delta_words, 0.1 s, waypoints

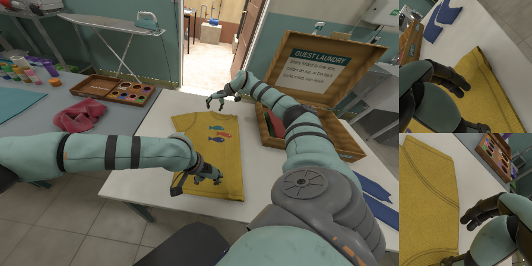R 128 449 580, 0 100 -1, -96 0 28, 50, tips 12 8 105, 18 70 105, 4 70 105. L 71 451 171, 1 100 0, -100 1 -9, 50, tips 12 -8 104, 18 -70 105, 3 -70 105. Base. Head -34 40. Camera 1312, 8 75 65, 99 -10 0

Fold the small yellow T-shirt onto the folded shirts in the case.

R left 18 down 6 tipaway 0 open 1t500500500i500500500m500501500 L left 18 down 6 away 1 tipaway 0 open 1t500500500i500500500m500500500 B500500500 E503501
